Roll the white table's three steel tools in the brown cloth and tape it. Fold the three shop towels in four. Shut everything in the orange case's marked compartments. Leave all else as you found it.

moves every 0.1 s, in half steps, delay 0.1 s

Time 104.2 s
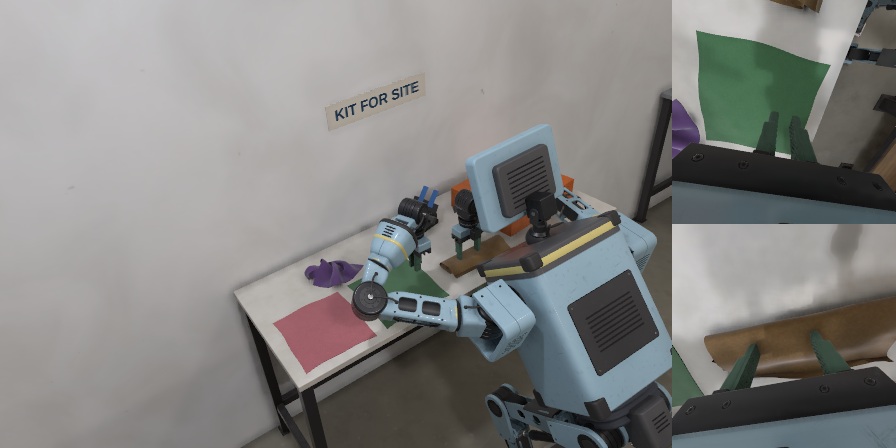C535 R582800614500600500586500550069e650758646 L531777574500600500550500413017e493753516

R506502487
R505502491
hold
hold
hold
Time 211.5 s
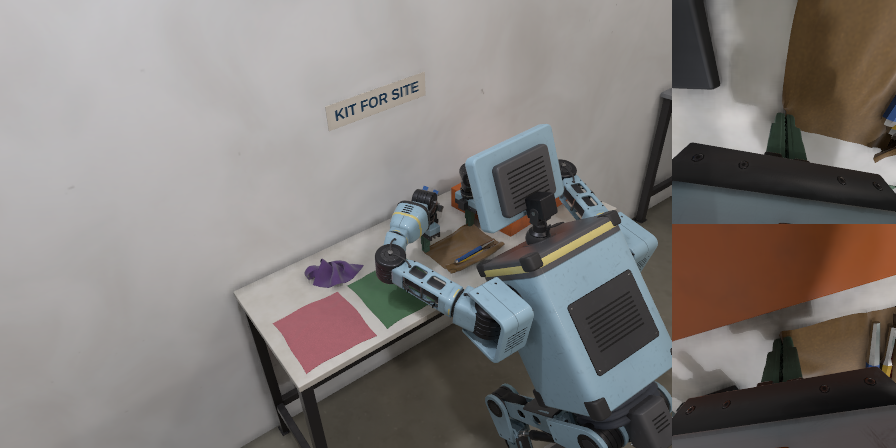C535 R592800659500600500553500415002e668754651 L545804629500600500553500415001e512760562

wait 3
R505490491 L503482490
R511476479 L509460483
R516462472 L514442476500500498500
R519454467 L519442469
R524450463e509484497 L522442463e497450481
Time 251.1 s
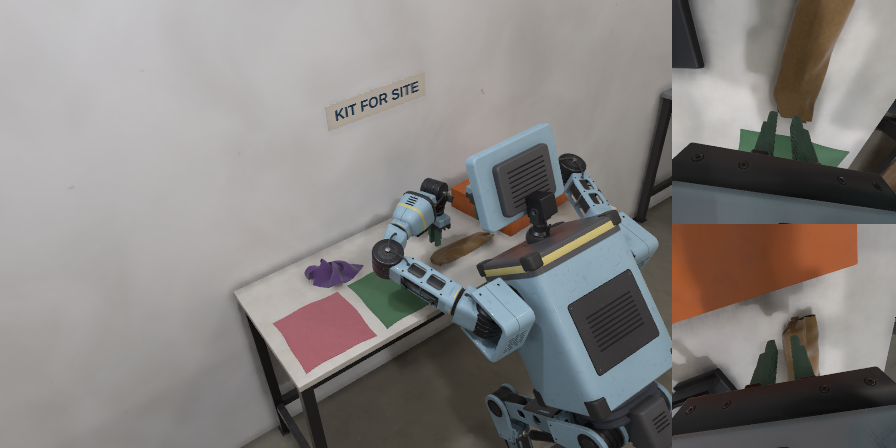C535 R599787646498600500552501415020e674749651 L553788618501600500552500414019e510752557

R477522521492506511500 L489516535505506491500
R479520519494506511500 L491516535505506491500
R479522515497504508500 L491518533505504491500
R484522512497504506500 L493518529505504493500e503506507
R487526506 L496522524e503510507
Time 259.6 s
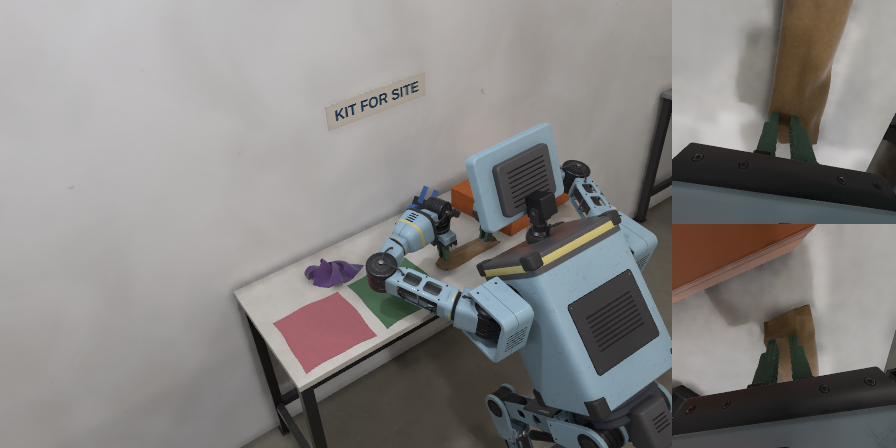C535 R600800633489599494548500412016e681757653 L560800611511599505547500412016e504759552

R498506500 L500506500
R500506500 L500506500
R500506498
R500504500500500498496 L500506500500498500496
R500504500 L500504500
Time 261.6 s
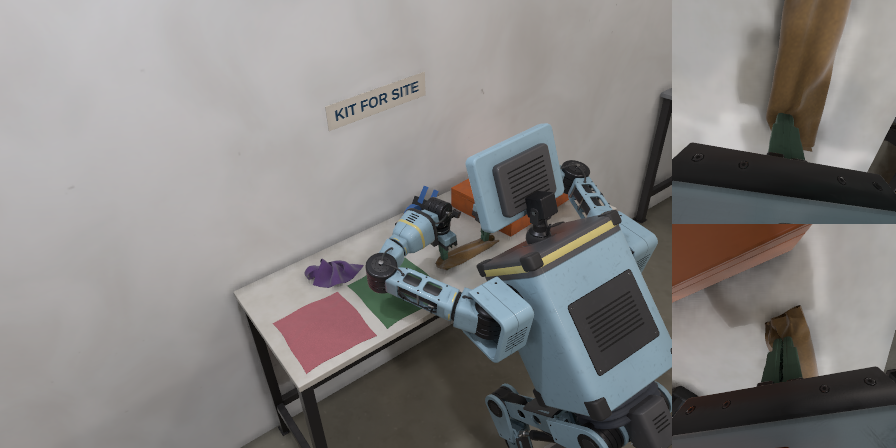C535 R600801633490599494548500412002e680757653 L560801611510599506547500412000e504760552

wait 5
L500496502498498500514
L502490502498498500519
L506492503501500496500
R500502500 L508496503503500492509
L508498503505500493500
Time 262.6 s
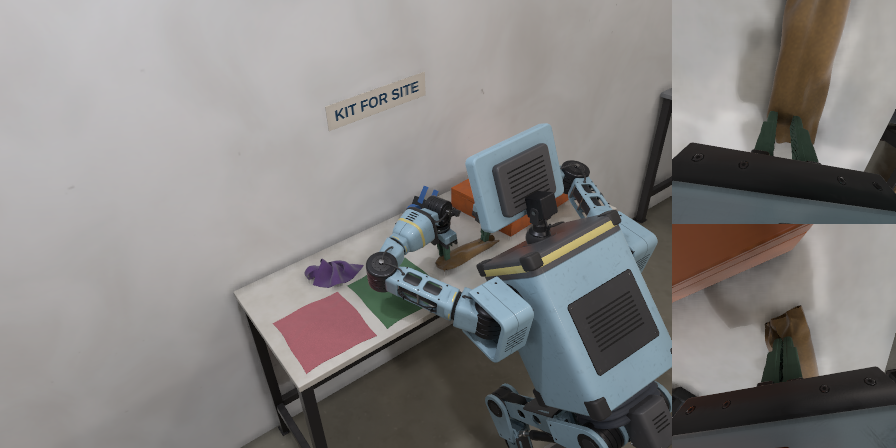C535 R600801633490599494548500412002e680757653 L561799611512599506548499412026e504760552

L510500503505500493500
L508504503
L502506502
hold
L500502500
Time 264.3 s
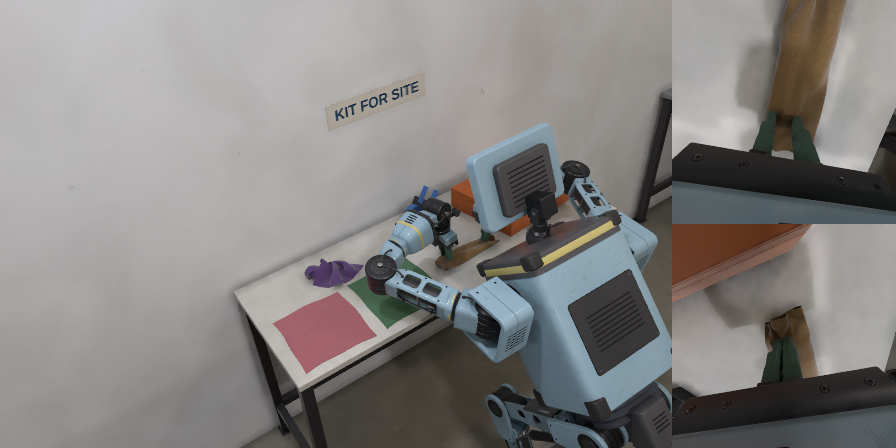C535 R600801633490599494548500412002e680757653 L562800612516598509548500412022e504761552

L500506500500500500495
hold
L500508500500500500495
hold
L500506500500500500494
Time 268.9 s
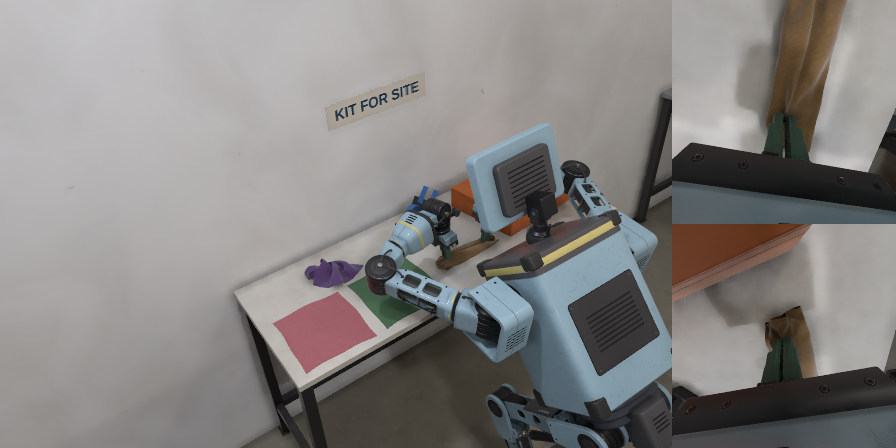C535 R600801633490599494548500412002e680757653 L562800612516598509548500412005e504761552

hold
hold
L500508500
hold
L500506500
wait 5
L500508500
hold
hold
hold
R500500500 L502500498
R500494498 L503494494
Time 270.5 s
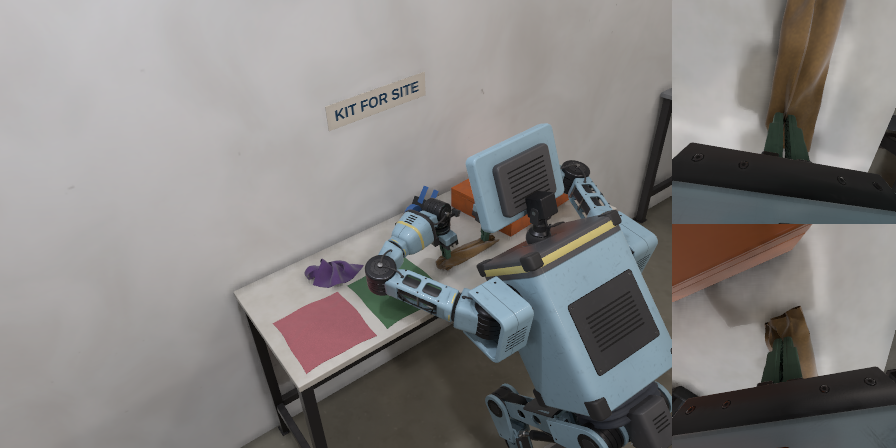C535 R600801633490599494548500412002e680757653 L562800612516598509548500412005e504761551

R501490496 L505490493500500500495
R503488494 L506486489
R505488491 L506486487
R508486489 L506488487
R508486485 L506490485
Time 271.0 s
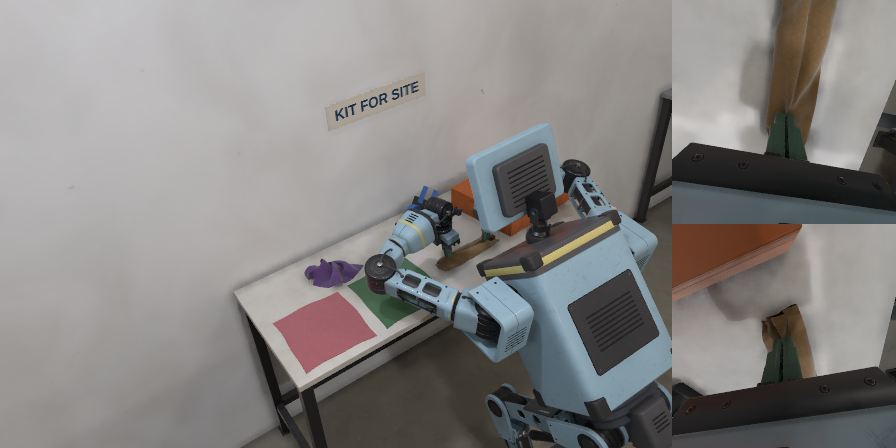C535 R601798632490599494548500412002e680756653 L564797610516598509548500412002e504760551

R508488485 L508492485
R509490483 L509492483
R511492481 L509494483
R511494479 L509494483
R511494481 L508496485
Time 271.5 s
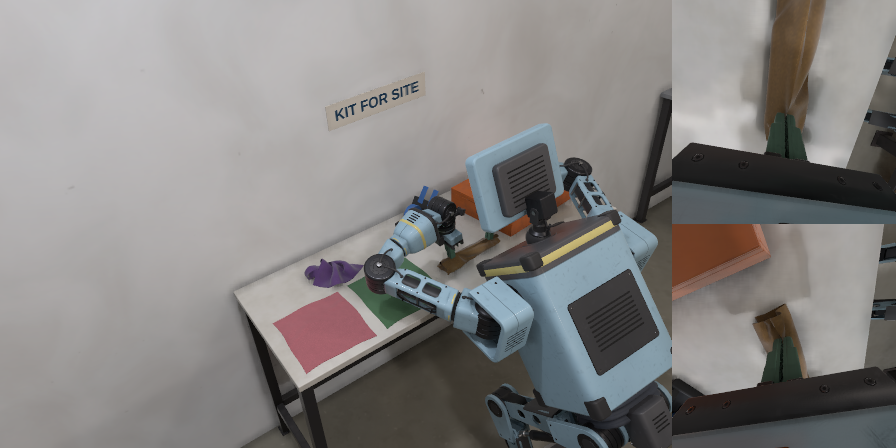C535 R603795627490599494548500412002e682754652 L566795605516598509548500412002e503759550

R511494483 L508496487
R508496485 L506496487
R506498489 L503496490
R503498494 L503498494
hold
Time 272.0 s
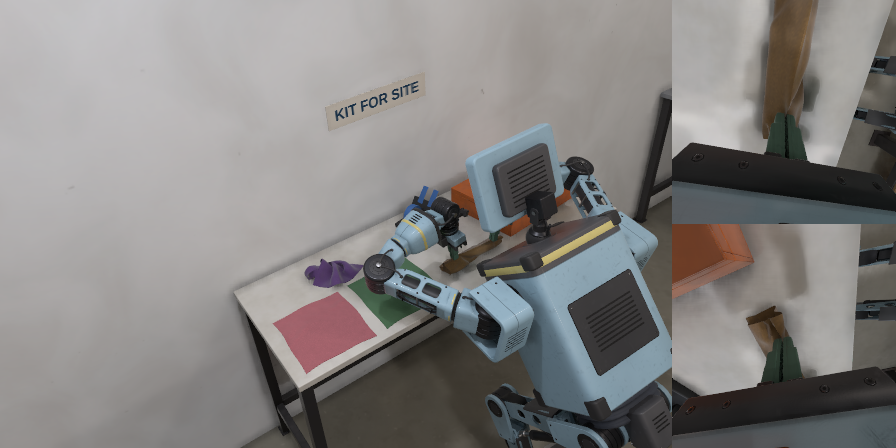C535 R605794623490599494547500412002e682753652 L568794602516598509548500413002e503758549

hold
hold
R497496504 L497496504
R497490508 L495492507
R495488509 L495490509
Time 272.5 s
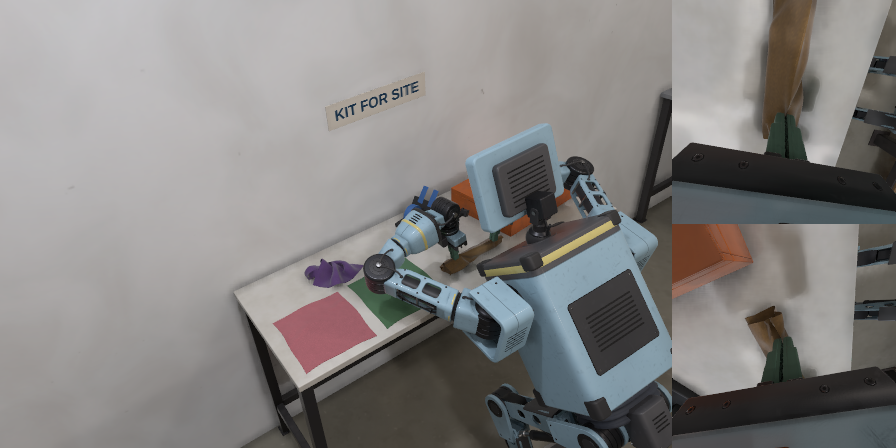C535 R605793624490599494548500412002e682753652 L568794603516598509548500412002e503758549

R494490511 L495492507
R494490511 L497492508
R497488510 L497490508
R497490506 L497490506
R497490504 L497490504
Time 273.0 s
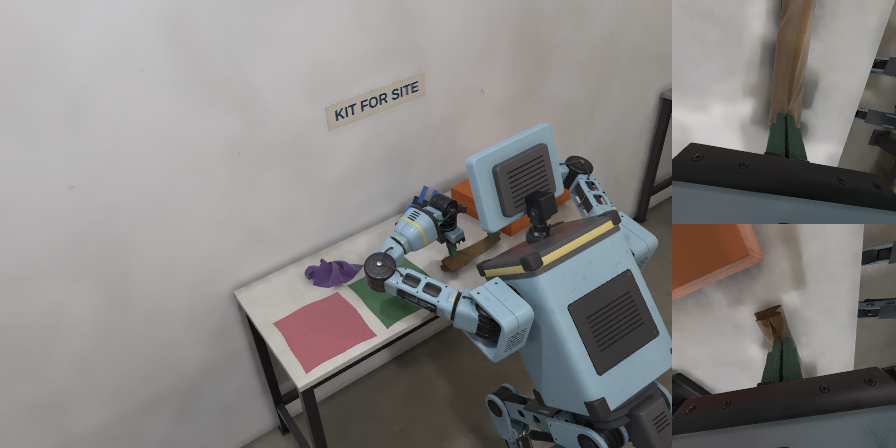C535 R604790626490599494548500412002e681752652 L566791605517598509548500412002e504757550

R498490502 L498490502
R500490502 L498490500
R502490498 L500490498
R503490496 L501492496
R503492496 L501492496
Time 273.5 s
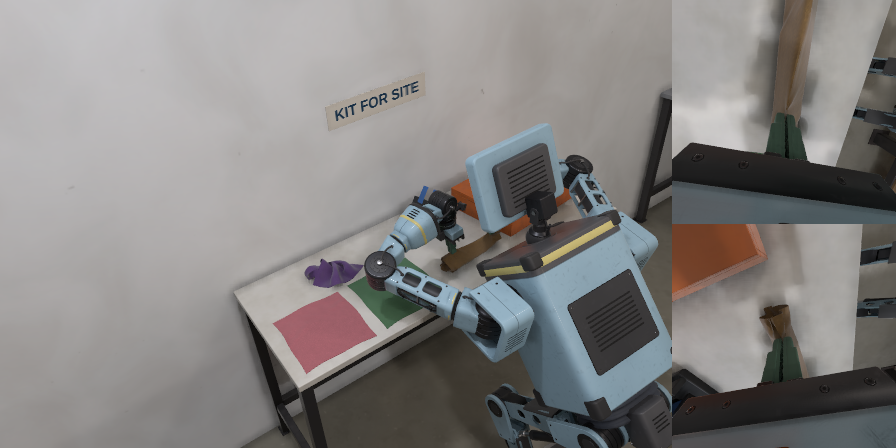C535 R604788627490599494548500412002e681751652 L566789605517598509548500412002e504756550

R503494496 L501492496
R503496496 L503494496
R503496496
R502498498 L500498498
hold
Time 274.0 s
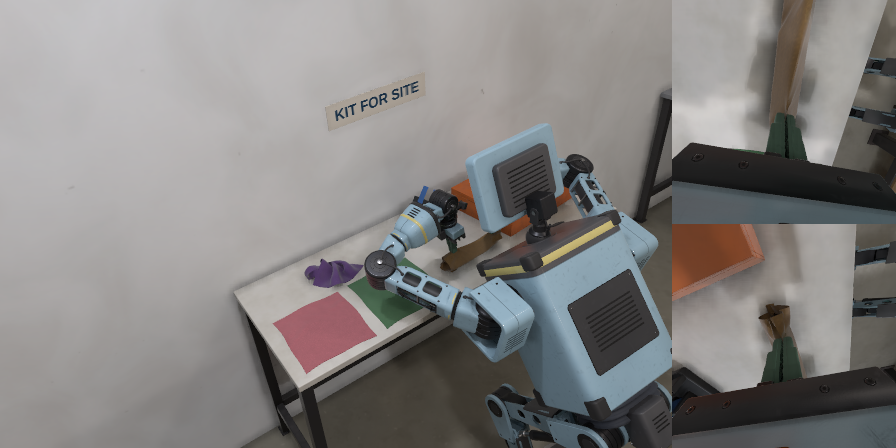C535 R604787626490599494547500412002e681750652 L567788604516598509548500412002e504755550

hold
hold
R502508498 L501506496
R503516496e504502501 L503514492
R503522494e508502501 L503518490
R503522494e502504500 L503520490
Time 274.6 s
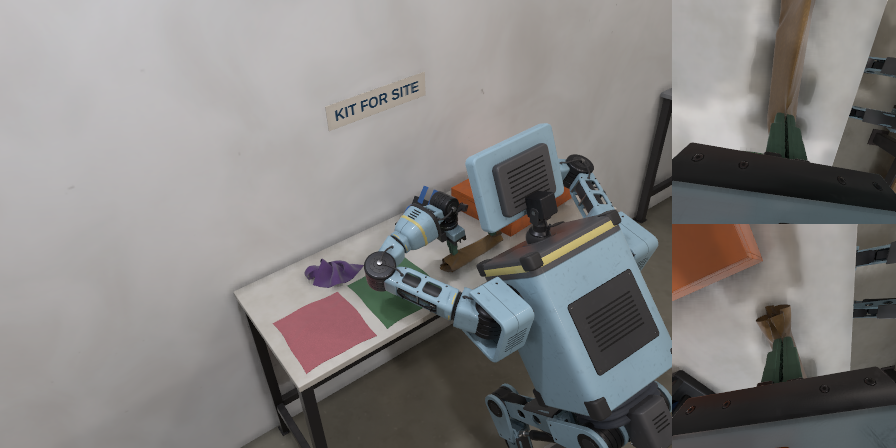C535 R604790625490599494548500412002e682751652 L567790603517598509548500412002e503756549

R505526493e504512503 L506524489e495504493
R505526491 L506526489e497506495
R506522489 L505520491
R505520491 L505522491
R503516494 L503516494
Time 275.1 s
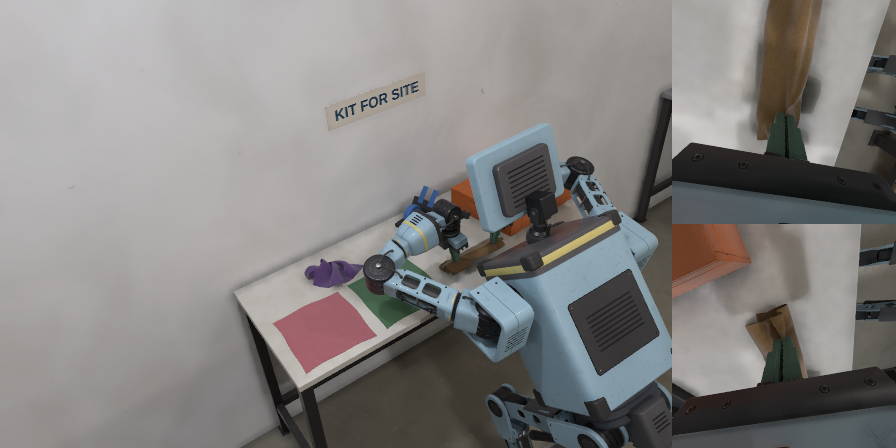C535 R606796623490599494548500412002e683753652 L569796601516598509548500412002e502758548

R503510496 L501510496
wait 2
R500500500
hold
R500500500500500500515 L500500500500500500514
R500500498500500500507 L502500498500500500507
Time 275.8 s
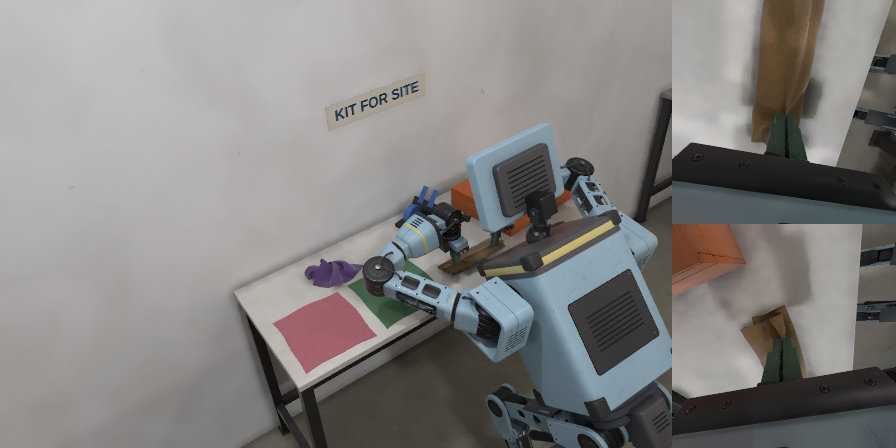C535 R606798622490599494548500412002e683754652 L569798600517598509548500412002e502760548

R500500498500500500509
R503500496 L503500496500502500506
hold
L500500498500500500500
hold
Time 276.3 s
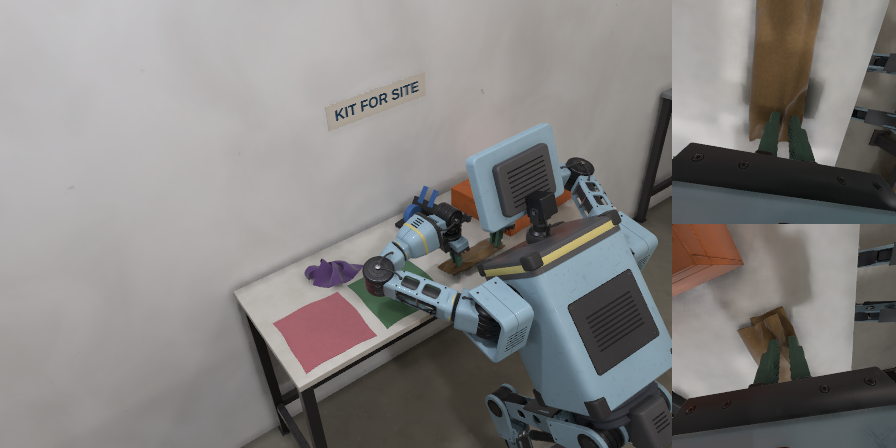C535 R607798622490599494548500412014e683754652 L569798599517598509548500412014e502760548

hold
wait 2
R500482500500500500506 L500482500500500500506
R497468504500498500513 L500468502500498500514
R481472519497494508500 L491474521500494500500
R467486533494488513500 L482488538500490500500
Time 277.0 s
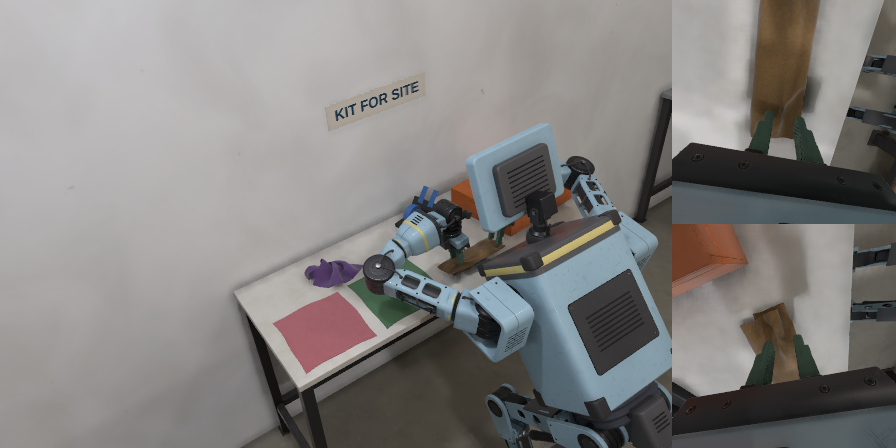C535 R606793622489599494549500413027e683753652 L569794600516598509549500413028e502758548

R473498528 L485498530
R490500511
R500498500500500502500
hold
hold
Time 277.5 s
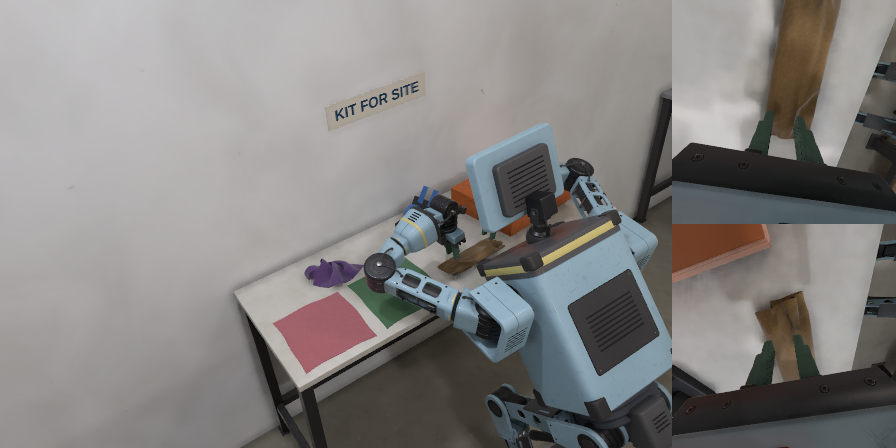C535 R602792627484598490553500415027e683755653 L567793604516598510552500415028e503758550

R497518504500500500496 L499516504500498500495
R495534507 L497528506
R497532508 L497528504
R498520502 L500518502
R500514500 L500514500
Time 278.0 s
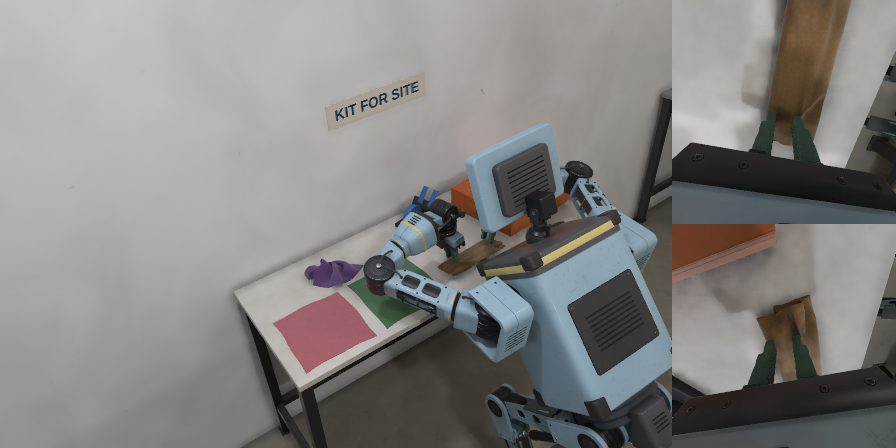C535 R601798628484598490553500415023e683758653 L566798605516598510553500415023e503760550

R500514498 L500512498
L500508500
R500502500
hold
hold
R500502500 L500502500
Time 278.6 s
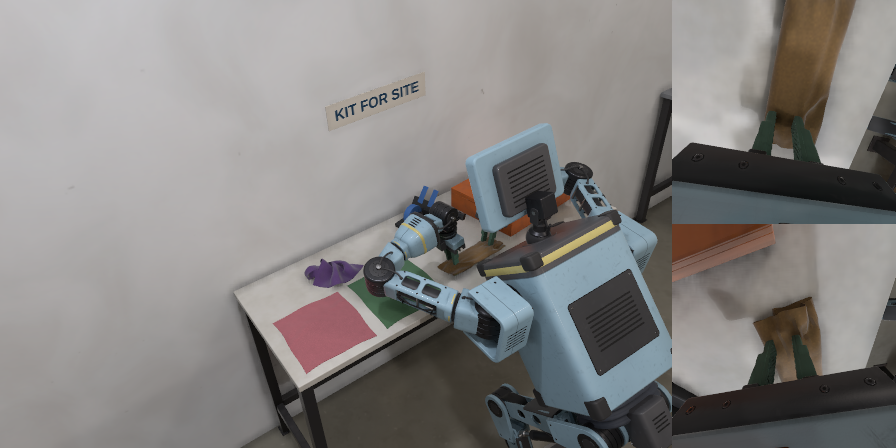C535 R601800628484598490553500415023e683759653 L566800605516598510553500415023e503761550

R500504500 L500504500
R500506500
R498508500
L500506502
hold
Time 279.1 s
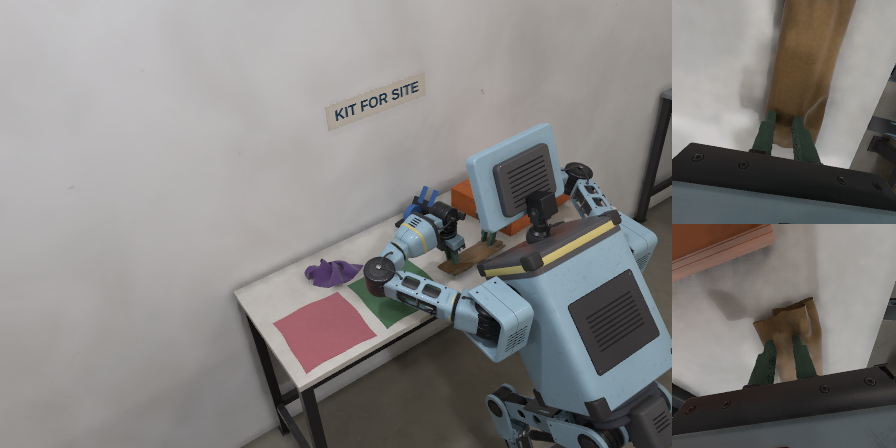C535 R601801628484598490553500415023e683760653 L566800605516598510553500415023e503761550

R500502500500500500494 L500506500500500500494
R498502502 L500506502
R497504504500500500490 L499506504500500500490
R497506504 L497506506
R497506506500500500494 L497504506500500500494
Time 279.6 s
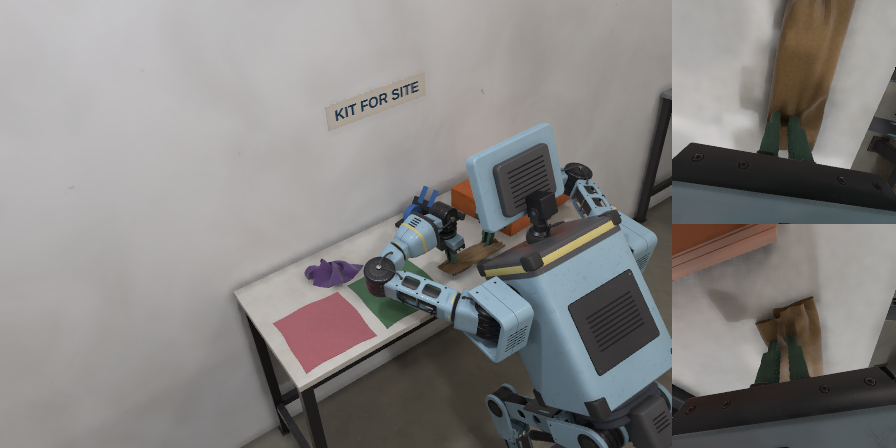C535 R601801628484598490553500415012e683760653 L566800606516598509553499415012e503762550

R497506506500500500494 L497506506500500500494
R495508505
R495508505 L497506506
hold
R497506504
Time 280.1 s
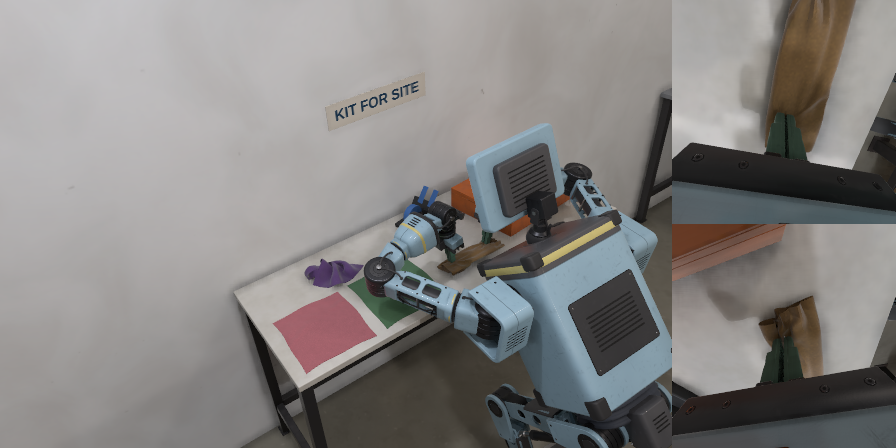C535 R600801629484598490553500415003e682760653 L566800606516598509553500415002e503762550

hold
hold
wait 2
R498502502500500500495 L499502504
R497498504 L499496504
R497492504 L499492504
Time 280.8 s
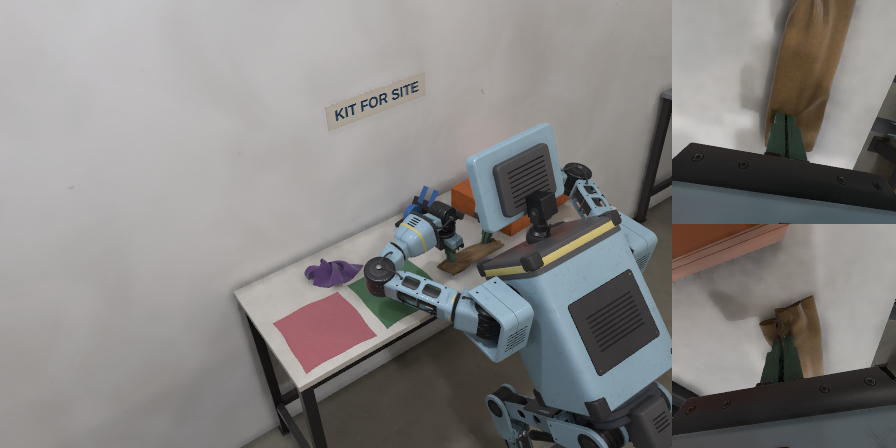C535 R600800629484598490553500415003e682760653 L566800607516598509553499415001e503762550

R497490504 L499490504
R498488502 L497488504500500500495
R500490502 L498490502
R500494502 L500494500
L500498500
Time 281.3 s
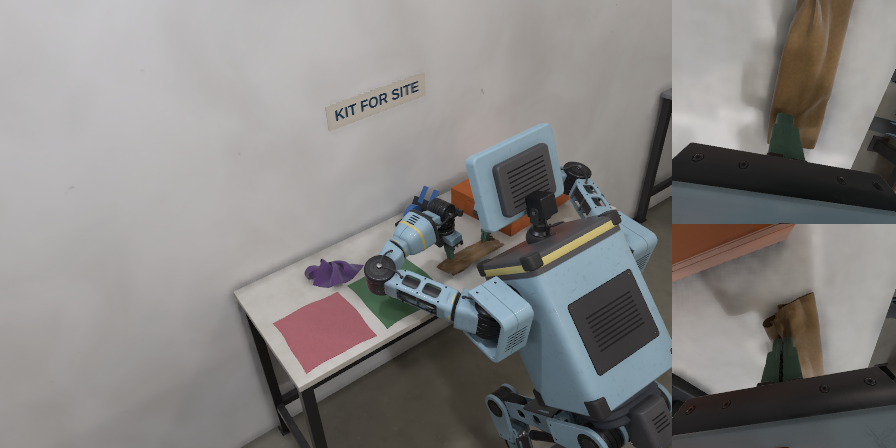C535 R599798630484598490553500415002e682759653 L565797608516598509553499415000e503761551

hold
R500500500
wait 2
L504500499500500498515
L509500497501500496529
L510500498501500494500
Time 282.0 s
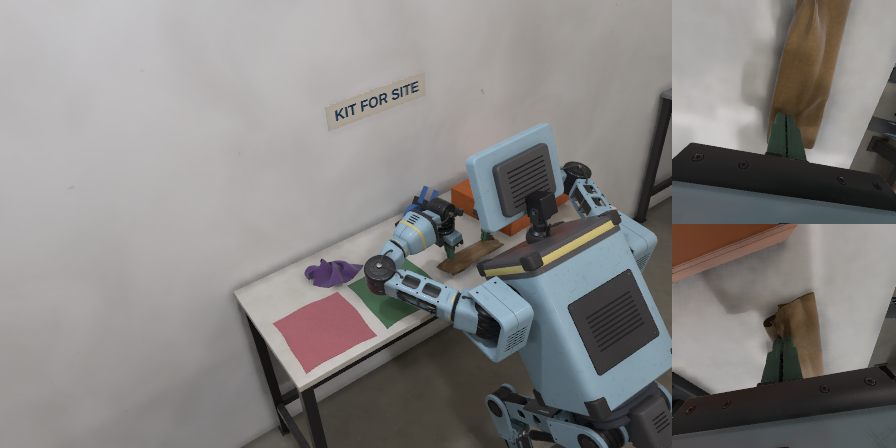C535 R599798630484598490553500415002e682759653 L566797608517598510553499415008e503761550

L510500498501500494500
L507504497
L504510499
L502512500
L502512500
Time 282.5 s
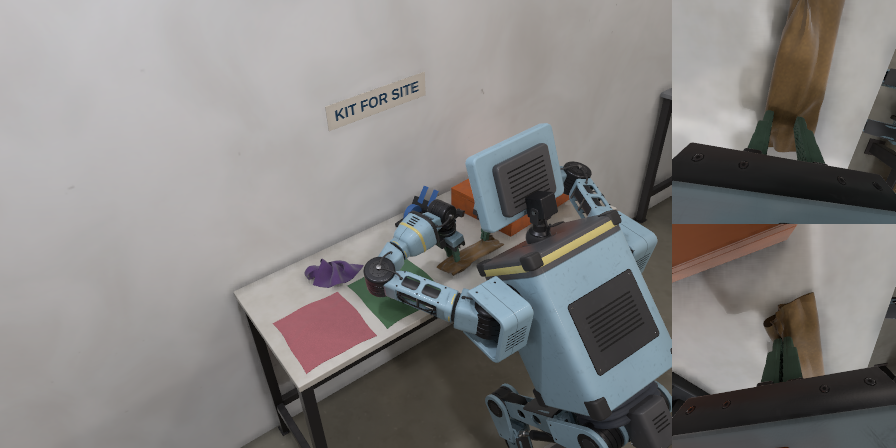C535 R599798630484598490553500415002e682759653 L568798607520597510553498415029e503762550

hold
hold
hold
L500502500
L500504500
L502508500
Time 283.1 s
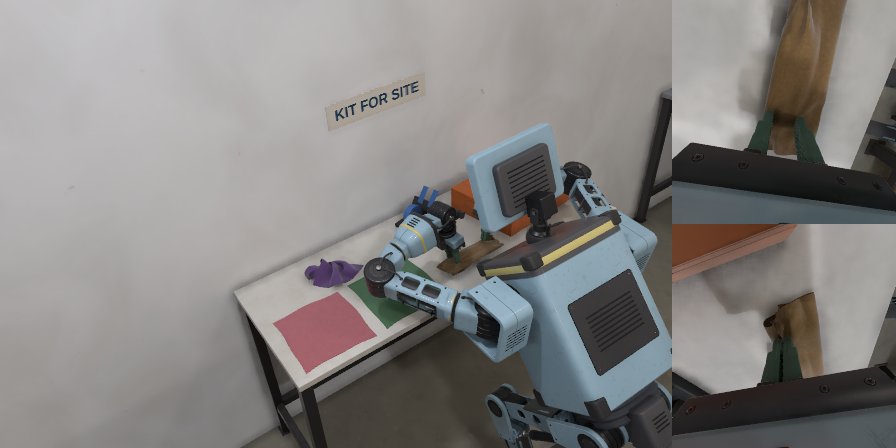C535 R599798630484598490553500415002e682759653 L568800607520597510553498415029e503763550

L502508500
hold
hold
L500508502502500500495
hold
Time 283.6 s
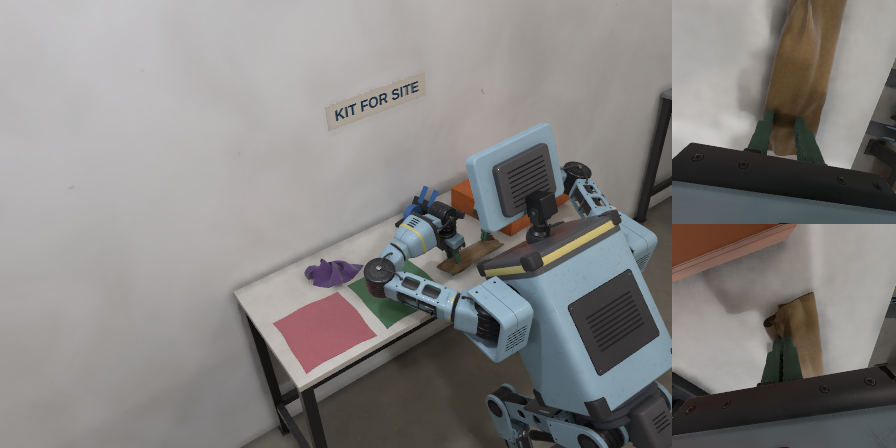C535 R599798630484598490553500415002e682759653 L568800607520597510553498415025e503763550

hold
L500506500500500500500
L500506500500500500496
L500508502
hold
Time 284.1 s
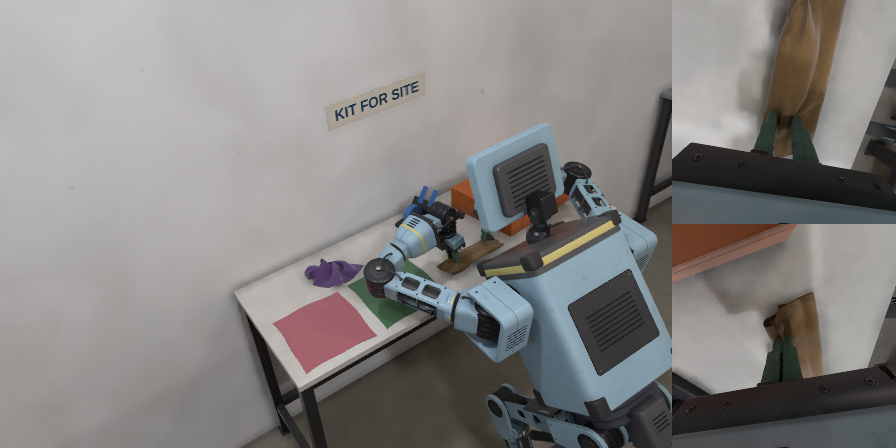C535 R599798630484598490553500415002e682759653 L568800607521597510553498415020e503763550

hold
L500506500500500500496
hold
hold
L500508500
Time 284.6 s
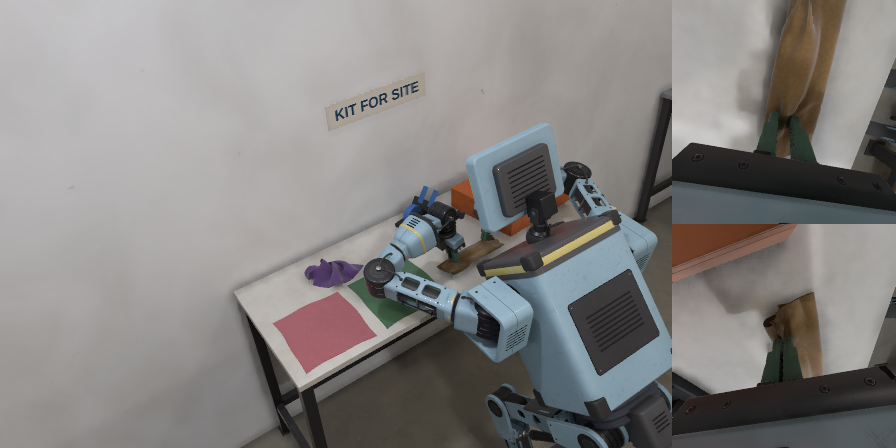C535 R599798630484598490553500415002e682759653 L568800607521597510553498415016e503763550

L500508500500500500496
hold
hold
hold
L502506500500502500494
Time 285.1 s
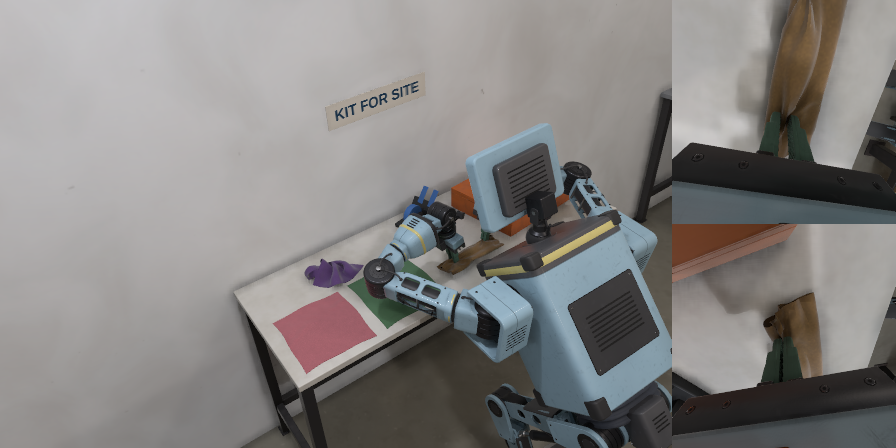C535 R599798630484598490553500415002e682759653 L568800607521597510553498415012e503763550

L502506500500502500494
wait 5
L500506502
hold
L500508500
hold
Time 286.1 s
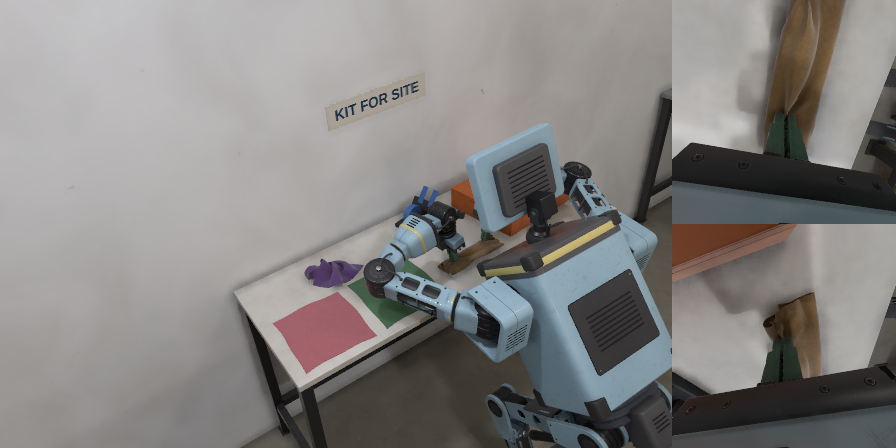C535 R599798630484598490553500415002e682759653 L568800607521597510552498415003e503763550

hold
hold
hold
L500506502
hold
hold
L500508500
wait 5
L500506500
hold
hold
L500508502
hold
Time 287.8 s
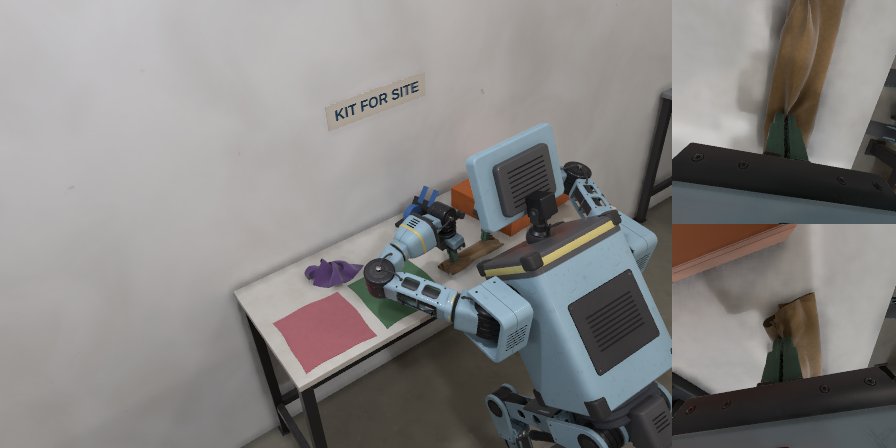C535 R599798630484598490553500415002e682759653 L568800607521597510552498415003e503763550

hold
hold
L500506500
hold
hold
L500508502
hold
hold
hold
L500506500
hold
hold
L500508500
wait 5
L500506502
hold
hold
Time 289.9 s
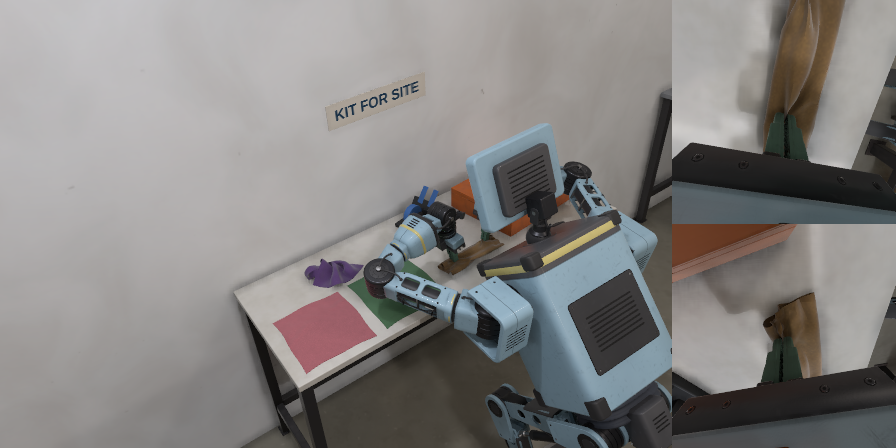C535 R599798630484598490553500415002e682759653 L568800607521597510552498415003e503763550

L500508500
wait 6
R500494502 L497500504
R497490504 L495494507
R497488506 L495488509500500500495
R497486506 L497484508
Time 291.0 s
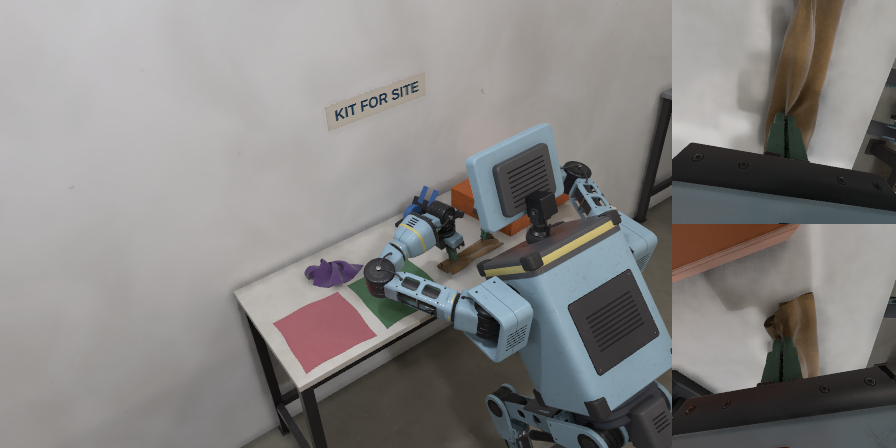C535 R599796630484598490553500415002e682758653 L567799608521597510552498415002e503763550

R497484504 L497482508
R497484504 L497482508
R497486504 L497480508
R497486504 L497480506
R500488502 L495482505
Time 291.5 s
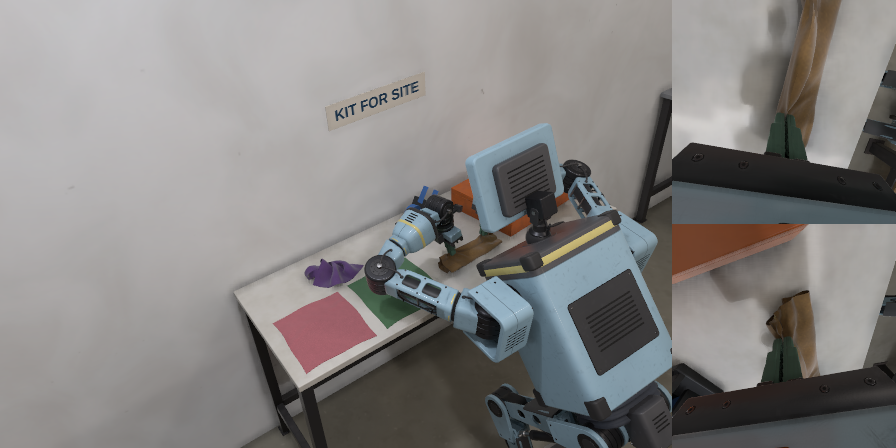C535 R598793632484598490553500415002e681756653 L566794610521597510552498415002e504761551

R500490502 L497486504
R500494502 L499490504
L498492502
R500498502
hold
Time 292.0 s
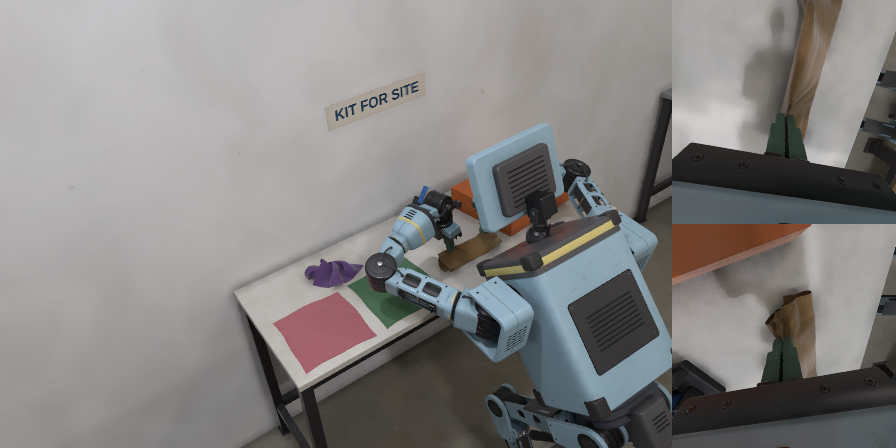C535 R598791632484598490553500415002e680755653 L566791611521597510552498415002e504759552

hold
R500500500
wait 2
R503498494 L503498496
R505496491 L505496491
R508492489 L508494489
R508492487 L508494489
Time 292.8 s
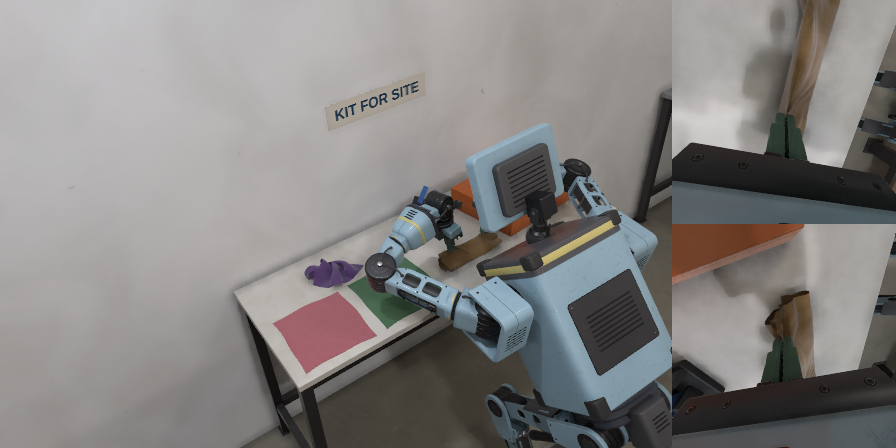C535 R599790631484598490553500415002e681755653 L567791609521597510552498415002e504759552

R508494487 L506494489
R508496487 L506496487
R508498487 L506498487
R508498487 L508498487
R508500487 L508500487
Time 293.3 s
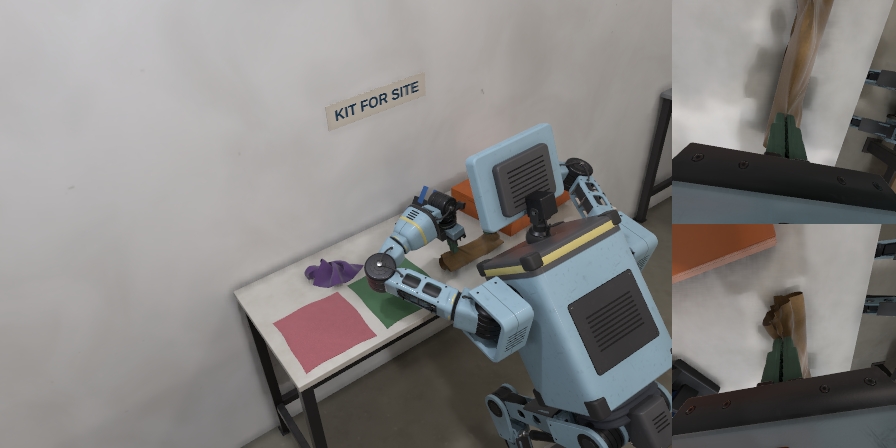C535 R601789627484598490553500415002e682754652 L569790606521597510552498415002e504759551

R508500485 L506500487
R508502487 L506502489
R508502489 L505500491
R505502493 L505500493
R503500496
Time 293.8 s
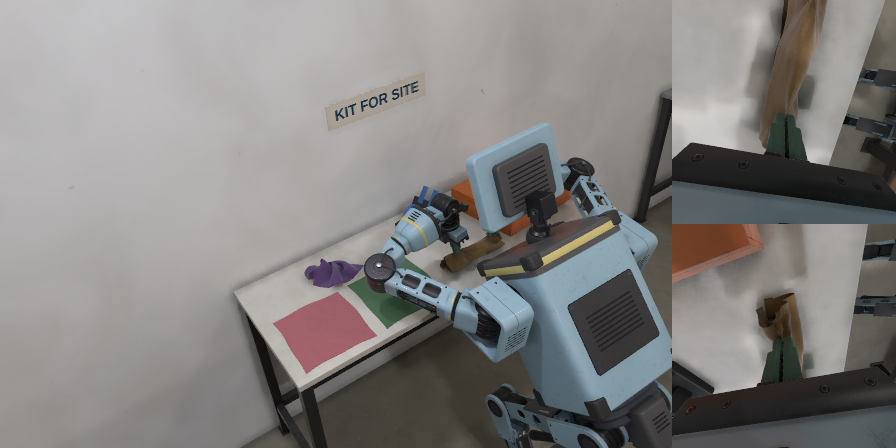C535 R603789624484598490553500415002e683755653 L570790603521597510552498415002e503759550

L500500498
hold
hold
hold
hold
R503498494 L503498496
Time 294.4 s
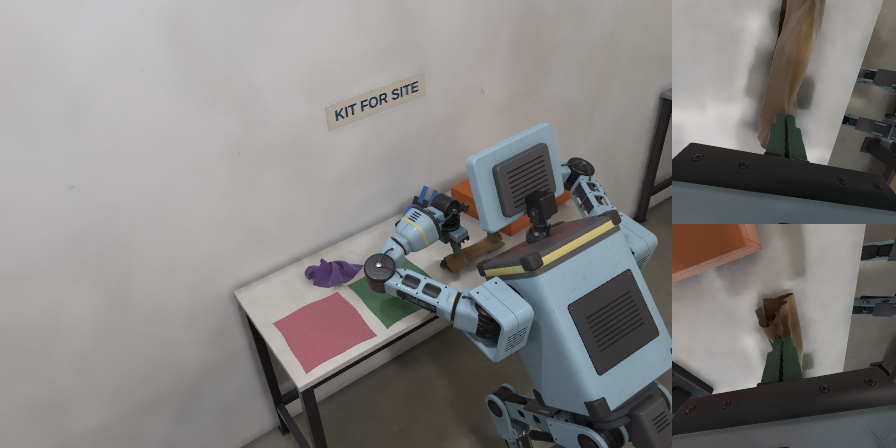C535 R603789624484598490553500415002e683755652 L570790603521597510552498415002e503759550

R506494489 L505496491
R508494487 L508494489
R508496487 L506496489
R506498489e507492497 L506498489
R506500489 L506500489
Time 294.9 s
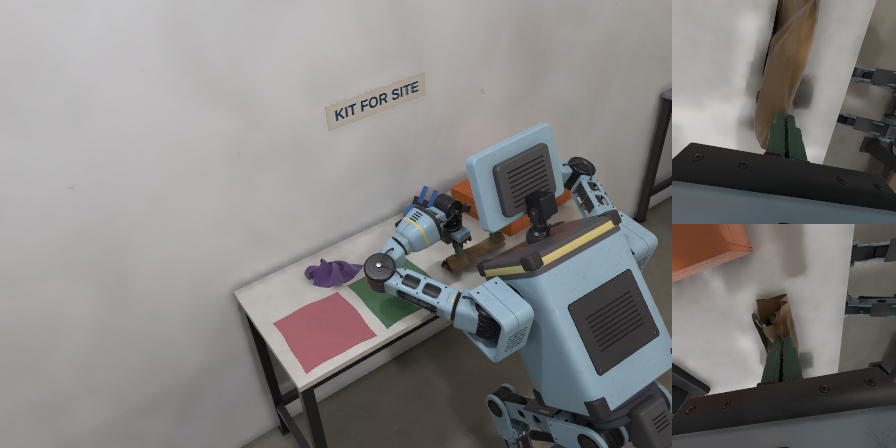C535 R605788621483598490553501415002e684753652 L572789600521597510552498415002e503758550

R508504489 L506502489
R508506489 L505504491
R505504491 L505506491
R503502492 L505504493
R503502494 L503502494
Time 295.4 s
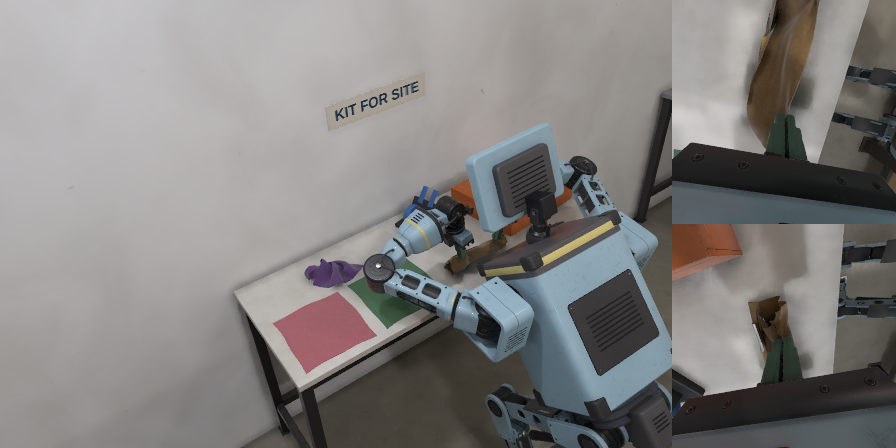C535 R607789618484598490553500415002e685753652 L573790598521597510552498415002e503758549

R503502496 L503502496
hold
hold
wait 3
R505504491 L505504491e497492493
R511508481 L511508481e497494493
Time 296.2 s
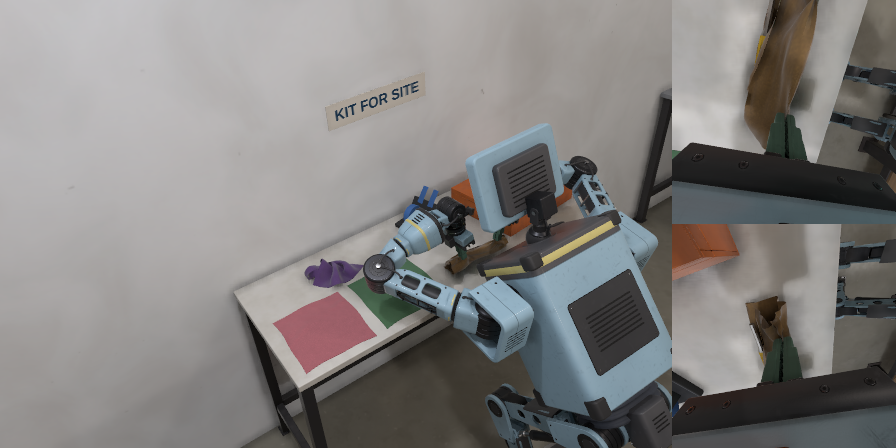C535 R607790618484598490553500415002e685753652 L574791597521597510552497415002e503758549

R513512480 L514510478502498500500
R513514482 L511512479
R511516481 L511516481500500500500
R511518483 L511520483
R508520485 L510520485
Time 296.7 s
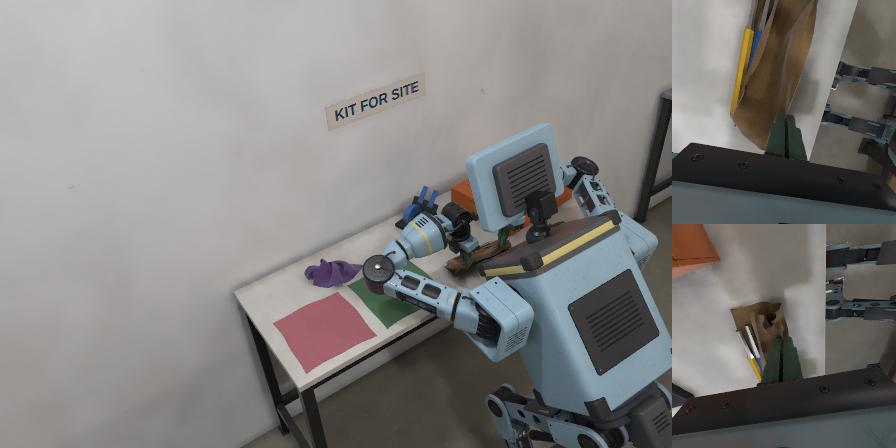C535 R610793612484598490553500415002e686755652 L577794592521597511553498415002e502759548

R508520489 L508518487
R505514493 L505514491
R503508494 L503508494
hold
L500502500
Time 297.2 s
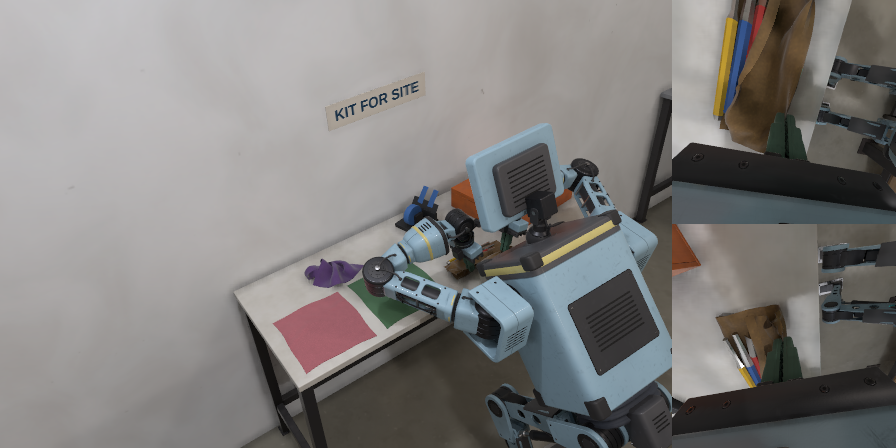C535 R612797610484598490553500415002e687756653 L579798589521597510553498415002e502760548

hold
L500500500
hold
R500500500500500500514 L500500500500500500514
R500500500500500500507 L500500500500500500507
hold
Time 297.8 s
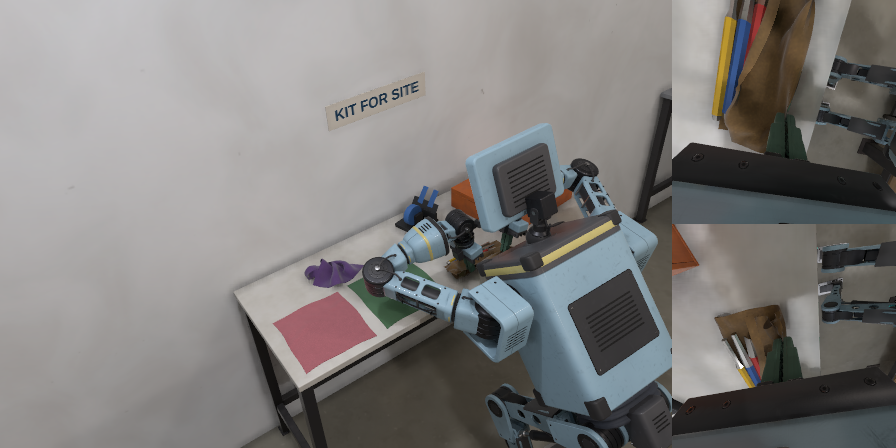C535 R612797610484598490553500415007e687756653 L579798589521597510553498415007e502760548

hold
R500500500500500500506 L500500500500500500506
hold
hold
hold
